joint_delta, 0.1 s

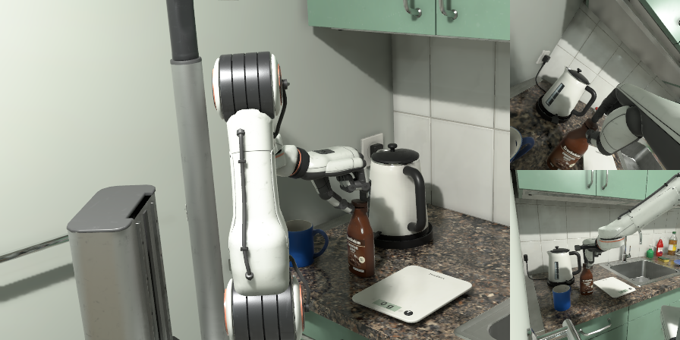R joints -95 1 125 -99 60 100, 201 554 179, 37 26 -89, 72 52 45, 7, tips 22 50 175, 22 93 178, 9 64 89, -15 61 79, -31 60 72. Torso joints 529. Camera 226 -1113 793, -14 94 -30, 99 12 -8

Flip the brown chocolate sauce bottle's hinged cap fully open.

R511498490552475463493t504526490i506463486m500500500r500500500l501500500
